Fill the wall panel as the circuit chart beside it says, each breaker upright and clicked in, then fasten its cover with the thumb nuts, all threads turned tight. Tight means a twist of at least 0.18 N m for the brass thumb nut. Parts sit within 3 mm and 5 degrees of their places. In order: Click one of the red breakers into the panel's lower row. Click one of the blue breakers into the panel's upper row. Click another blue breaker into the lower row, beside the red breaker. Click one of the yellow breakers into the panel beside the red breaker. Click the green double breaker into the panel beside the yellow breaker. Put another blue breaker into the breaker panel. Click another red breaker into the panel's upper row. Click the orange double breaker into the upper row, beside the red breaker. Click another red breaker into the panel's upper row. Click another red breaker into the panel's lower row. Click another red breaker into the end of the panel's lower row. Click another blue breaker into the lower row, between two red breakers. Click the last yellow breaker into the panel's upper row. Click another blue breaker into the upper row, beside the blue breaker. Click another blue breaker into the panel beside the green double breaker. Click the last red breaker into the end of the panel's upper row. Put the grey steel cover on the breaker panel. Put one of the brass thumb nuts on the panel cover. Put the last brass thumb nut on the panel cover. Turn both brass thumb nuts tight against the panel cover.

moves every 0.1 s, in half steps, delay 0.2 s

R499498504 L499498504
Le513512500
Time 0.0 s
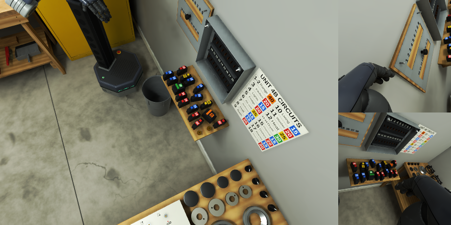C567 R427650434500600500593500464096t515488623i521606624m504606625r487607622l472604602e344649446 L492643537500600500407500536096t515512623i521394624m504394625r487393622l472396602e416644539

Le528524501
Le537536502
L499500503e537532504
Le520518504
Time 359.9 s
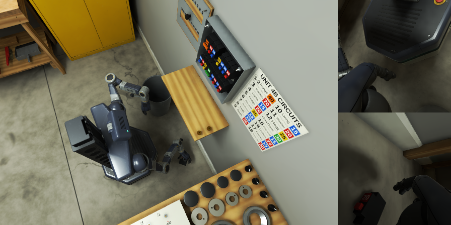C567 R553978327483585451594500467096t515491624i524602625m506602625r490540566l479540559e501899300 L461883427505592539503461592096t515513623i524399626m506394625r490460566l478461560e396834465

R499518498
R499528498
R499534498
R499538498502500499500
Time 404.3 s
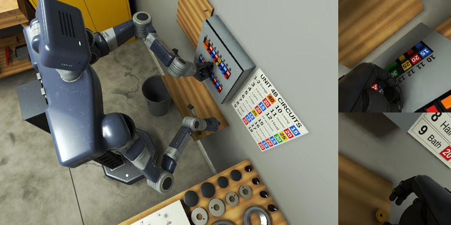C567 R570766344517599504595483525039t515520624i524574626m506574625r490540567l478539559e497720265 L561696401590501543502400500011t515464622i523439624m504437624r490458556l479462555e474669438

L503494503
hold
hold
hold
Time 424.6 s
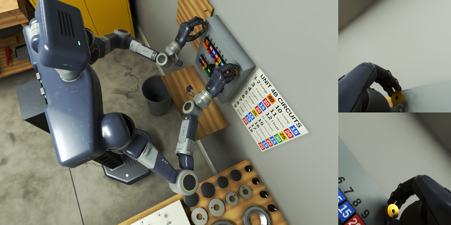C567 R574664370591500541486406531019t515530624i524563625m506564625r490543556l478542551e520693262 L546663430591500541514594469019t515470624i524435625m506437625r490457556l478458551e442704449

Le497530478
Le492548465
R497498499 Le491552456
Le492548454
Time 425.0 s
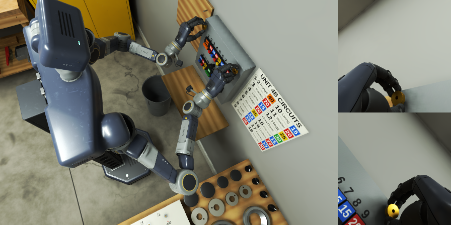C567 R575664370591500541486406531019t515530624i524563625m506564625r490543556l478542551e520693262 L546663431591500541514594469019t515470624i524435625m506437624r490457556l478458551e441707447

Le492544454
R498498501t500519494 L498498501e498530465
R501498502 L503498501e503510484
R503498503523500511500 L503498501517500507500e493494511
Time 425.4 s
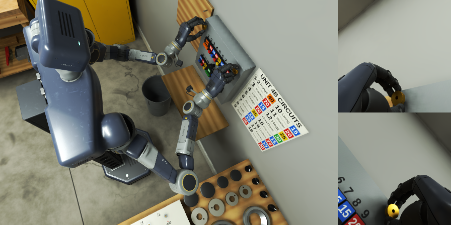C567 R575664370591500541486406531019t515530624i524563625m506564625r490543556l478542551e520693262 L546663431591500541514594469019t515470624i524435625m506437624r490457556l478458551e439718437

R503498503565500528500e496568567 L501498502548500522500
R499498503593500542500 L499496503570500531500
R498498501602500545500e486578613 L497496503575502533500
R500498500602500545500 L498496501576502535500
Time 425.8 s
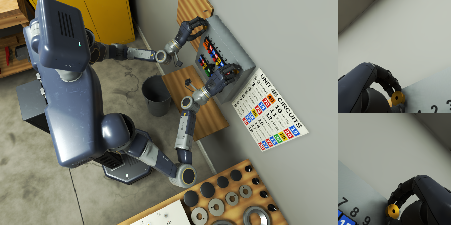C567 R575664370591500542500400500019t514529624i524562625m506564625r490543556l478542551e520700269 L547663431591500542503600492019t516470624i524436625m506437624r490457556l478458551e436718438

R499498498603500547500e492534617 L498496501576500535500t500483495m500504499e462430566
R499500498603500547500t504519494i499493498 L498496501576500535500
R499500498603502547500e496502609 L498496501576500535500e471386569
R499500498599500546500 L498494501575500533500
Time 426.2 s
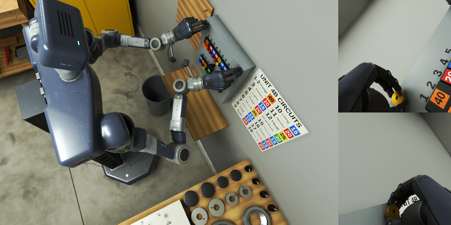C567 R575663370591500542531434432019t512529624i524562625m506564625r490543556l478542551e517713293 L547663431591500542478585548019t517470624i524435625m506438624r490457556l478458551e426707452

R500500500596500545500 L500494500573500532500
R500500500578500536500e498482566 L500494500558500526500
R498500501541500520500 L500494500530500513500t498484495m500505498
L500496500508500504500
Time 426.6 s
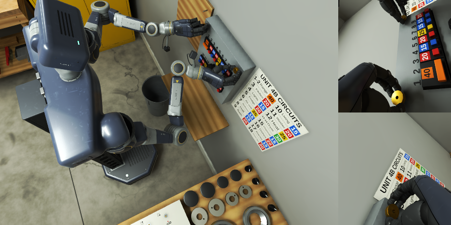C567 R576663370591500541541509409019t514530624i524563625m506564625r490543556l478542551e515713314 L547663431591500541462539584019t517470624i524434625m506437625r490457556l478458551e420677466

hold
R498500501500500500500
hold
Rt503519494i498491497
R498500501497500499500t502511497i499494499m500494498 L497498499t499491497i499506498m500503498
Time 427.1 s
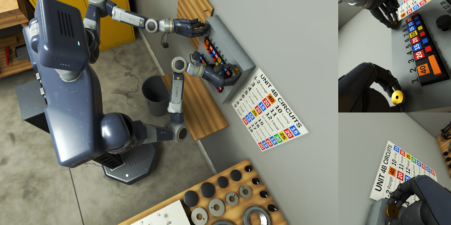C567 R576663370591500541540522411019t514530624i524563625m506564625r490543556l478542551e515711319 L547663431591500541461531587018t516469624i524434625m506437625r490457556l478458551e419666467

R496500499495498498500t500502500i500499500m500499500 L497498497495500498500t500498500i500501500m500501500
R494500500480498492500t499499500i500501500m500501500e485518494 L497500497485500494500t500501500i500499500m500499500
R496500499454500478500t499497500i500502500m500502500 L496500495469500485500t500502500i500497500m500498500
R496498499429500465500t499497500i500503500m500504500 L497500497452500477500t500503500i500496500m500496500e511634471
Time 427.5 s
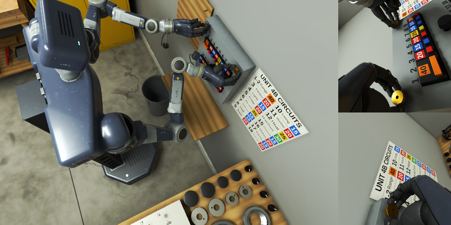C567 R575664370591500541541518411021t515529624i524564626m506565625r490543556l478542551e515711318 L547663431591500541461534586020t516470624i524434625m506436625r490457556l478458551e419667467

R497498497407500458500t500494500i500506500m500506500r500499501l500499501 L499502496437500471500t500506500i500494500m500493500r500501501l500501501
R499498496397500453500i499506499m500506500r500499502l501498504 L500500494427500468500t500506500m500493500r500503503l500500503e529652426
R498500494396500451500m500505499r500498506l500499503 L499498492419500462500i500498500m500496500r500502506l500501504e537628417
R498500494396500451500t500498500i499502500m500501500r500499504l501498505e499494386 L499498492414500460500r500501504l501502506e545598417
